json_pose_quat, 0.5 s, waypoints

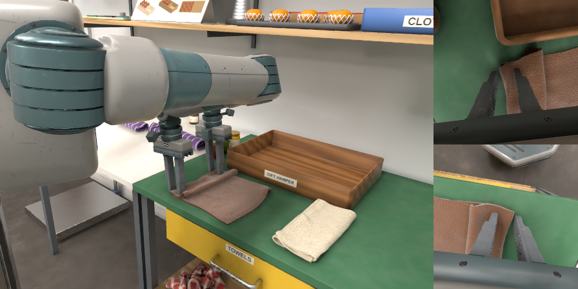R 393 191 16, 4 -10 -99, -36 93 -11, 30. L 572 258 16, 5 -10 -99, 36 -93 10, 30. Base. Camera 41 -682 529, 46 81 -36, 87 -48 3
{"right": {"position": [0.393, 0.191, 0.016], "rotation": [0.009, -0.185, 0.981, -0.053], "gripper": 0.030}, "left": {"position": [0.572, 0.258, 0.016], "rotation": [0.051, 0.981, 0.186, 0.013], "gripper": 0.030}, "base": [0.000, 0.000, 0.000]}

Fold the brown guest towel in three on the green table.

{"right": {"position": [0.395, 0.184, 0.015], "rotation": [0.006, -0.185, 0.982, -0.048], "gripper": 0.010}, "left": {"position": [0.574, 0.251, 0.016], "rotation": [0.050, 0.981, 0.186, 0.013], "gripper": 0.012}}
